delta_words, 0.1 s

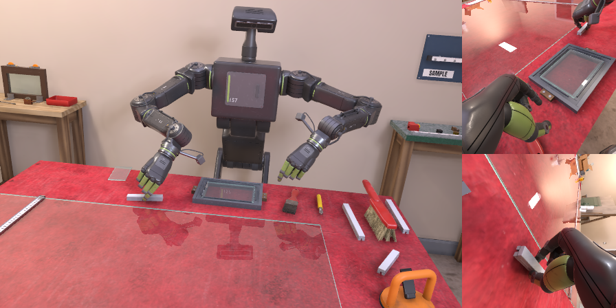R -232 575 1123, -50 87 1, -5 -1 -100, 5, tips 15 32 124, 17 59 126, 6 44 71, -10 40 63, -21 39 56. L 213 521 1223, -36 90 26, 56 -1 83, 18, tips 15 -24 125, 15 -70 125, 6 -43 75, -10 -40 66, -21 -39 60. Base. Camera 593, 2 35 94, 100 -7 0

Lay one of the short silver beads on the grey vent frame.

R up 2 close 5t502518495i502484494m500500497r500500499l501500499 L right 0t500500500i500500500m499500500r501500500l500500500
